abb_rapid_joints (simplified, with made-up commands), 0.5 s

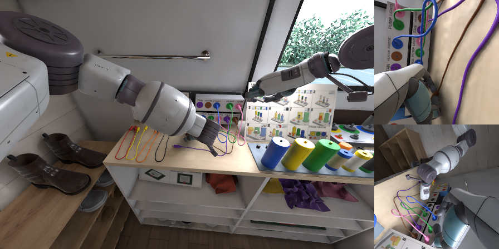R joints 150 75 -99 120 102 -48 -54, 707 -280 254, 64 -6 -77, 9 100 -1, 14, tips 24 34 133, 26 82 135, 8 55 93. L joints 143 13 -126 107 42 -79 65, 790 -2 5, 36 63 -69, -88 48 -2, 2, tips 24 -43 132, 27 -73 133, 9 -56 78. Torso joints 290. Base. Head 0 35. Camera 261 0 457, 81 0 -58, 0 -100 0
T_ROB_R: MoveAbsJ [150.5,75.2,-99.5,119.8,101.9,-47.5,-53.7], v10, fine, tool0;
T_ROB_R: g_MoveTo 13.5;
T_ROB_R: Set_thumb [23.9,34.4,133.0];
T_ROB_R: Set_index [25.8,82.1,135.4];
T_ROB_R: Set_middle [8.5,54.6,92.8];
T_ROB_L: MoveAbsJ [143.1,13.0,-125.9,107.0,42.0,-79.1,65.2], v10, fine, tool0;
T_ROB_L: g_MoveTo 1.6;
T_ROB_L: Set_thumb [24.0,-42.6,131.9];
T_ROB_L: Set_index [27.1,-73.1,132.8];
T_ROB_L: Set_middle [8.9,-56.1,78.3];
Set_torso [290.5];
Set_base [0.0,0.0,0.0];
Set_head [-0.1,35.5];

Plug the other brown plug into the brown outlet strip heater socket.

T_ROB_R: MoveAbsJ [150.6,75.3,-99.4,120.0,101.9,-47.6,-53.6], v10, fine, tool0;
T_ROB_R: g_MoveTo 13.8;
T_ROB_R: Set_thumb [24.5,33.6,133.0];
T_ROB_R: Set_index [25.6,82.2,134.6];
T_ROB_R: Set_middle [8.4,54.6,92.7];
T_ROB_L: MoveAbsJ [144.8,15.3,-124.9,109.4,41.3,-77.7,63.7], v40, fine, tool0;
T_ROB_L: g_MoveTo 0.0;
T_ROB_L: Set_thumb [26.1,-56.1,125.5];
T_ROB_L: Set_index [29.3,-60.8,127.4];
T_ROB_L: Set_middle [8.9,-55.6,79.8];
